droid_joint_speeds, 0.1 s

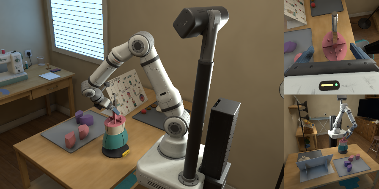R joints -14 23 117 -40 65 139, 479 -28 295, -11 -63 -77, -99 17 1, 110. Torso joints 599. Base. Camera -305 964 977, 46 -78 -42, -86 -52 4

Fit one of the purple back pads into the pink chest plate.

[0.46, 0.30, -0.59, 0.85, -0.07, -0.23, 0.00, 0.000, 0.000, 0.000, 0.00]
